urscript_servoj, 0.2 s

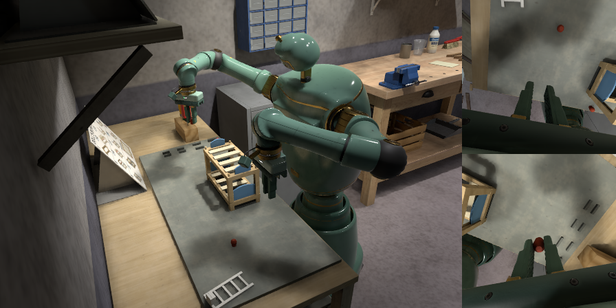R joints 138 52 -109 105 -107 115 -29, 495 -270 220, 0 -1 -100, 65 -76 1, 17. L joints 126 64 -93 114 -119 126 6, 460 309 199, 0 0 -100, -1 -100 0, 19. Torso joints 210. Base. Camera 852 991 763, -33 -81 -48, -91 41 -7
servoj([2.4171, 0.9009, -1.9012, 1.8246, -1.8599, 2.0136, -0.5039]) # right
rq_move(216) # right
servoj([2.1960, 1.1150, -1.6283, 1.9836, -2.0831, 2.1985, 0.1060]) # left
rq_move(211) # left
set_torso([0.210])
set_base([0.000, 0.000, 0.0000])

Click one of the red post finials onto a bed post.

servoj([2.3473, 0.7759, -1.8190, 1.8252, -1.8280, 1.9707, -0.2753]) # right
rq_move(254) # right
